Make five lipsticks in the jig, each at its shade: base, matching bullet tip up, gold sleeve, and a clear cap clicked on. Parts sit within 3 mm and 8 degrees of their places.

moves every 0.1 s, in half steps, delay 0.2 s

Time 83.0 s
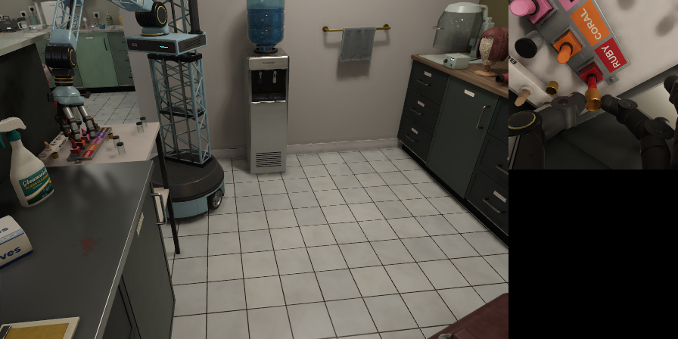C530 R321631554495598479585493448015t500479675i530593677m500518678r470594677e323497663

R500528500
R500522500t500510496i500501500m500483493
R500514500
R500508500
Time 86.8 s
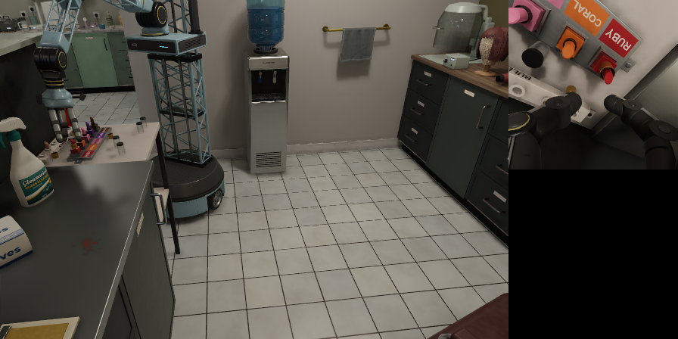C530 R312633554494599484560491420027t500473675i530625657m500523678r470623658e323500662

R472524500501534494500
R470526501499534494500i500505496
R470526501499536494500i500505496r500503497
R472528500499534494500
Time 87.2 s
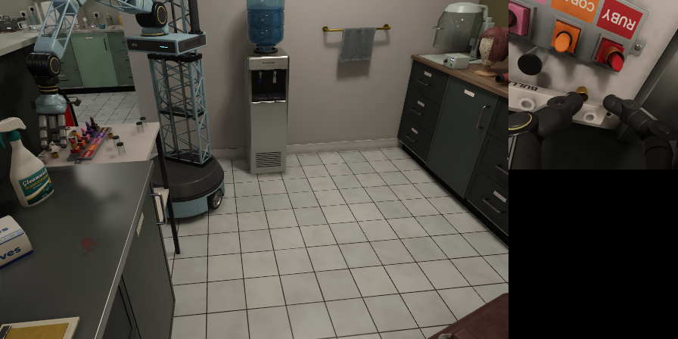C530 R306638554495599487536490407025t500475676i530620661m500523678r470623659e322506660

R476528500500528496500
R478524502500524496500
R486520501500516498500
R492514499498510498500
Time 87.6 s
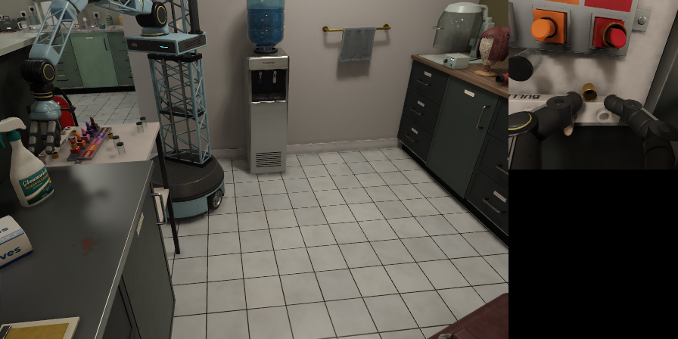C530 R300644555496599488513489402026t500474676i530624657m500524678r470622659e321511658

R498508500
hold
hold
hold
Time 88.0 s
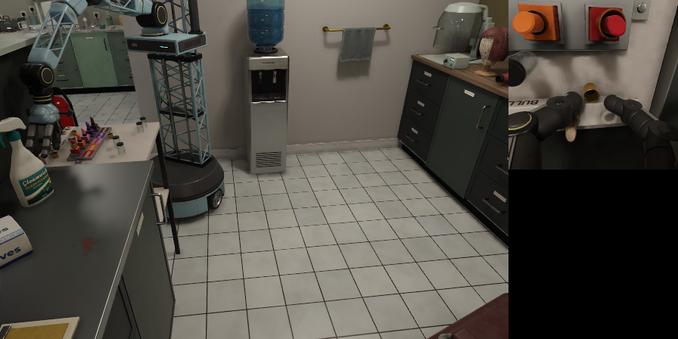C530 R298647554496599487507488401026t500474676i530625657m500524678r470622659e320514658

R498510498
R498518498
R500524498
R500520498t500502500m500499500r500502498
R500514500t500505500m500495500
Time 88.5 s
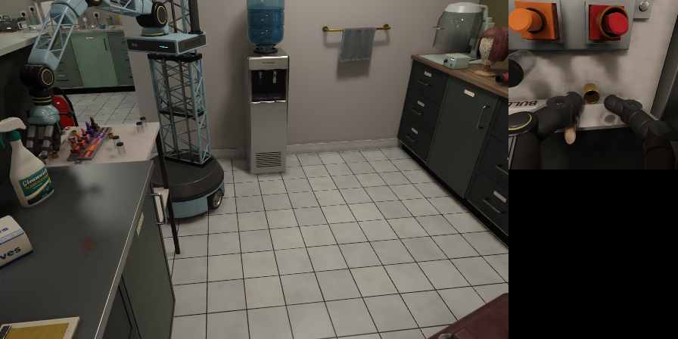C530 R298649554496599488507488401026t500474676i530625657m500524678r470622659e320515657

R500508502
R500504502t500505500
Rt500505500m500495500
Rt500510496i500498501m500485494r500502498
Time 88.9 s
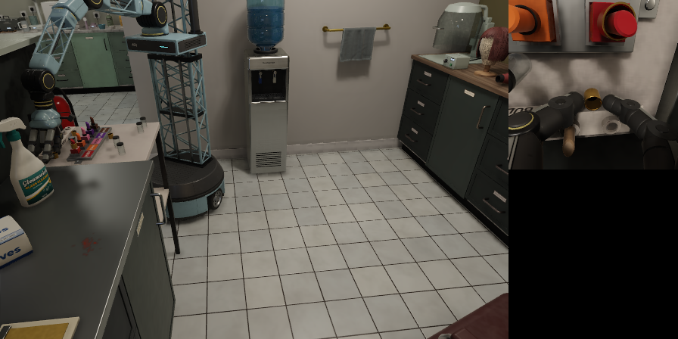C530 R298652554496599487507488401020t500477676i530625657m500521678r470621660e320518657

Rt500520491i500495504m500469485r500498501
R500500500t500525487i500493506m500462479r500494505
R502488502500502500500t500523489i500492506m500465482r500493506
R505474508500506500500t500524489i500492506m500464481r500494504
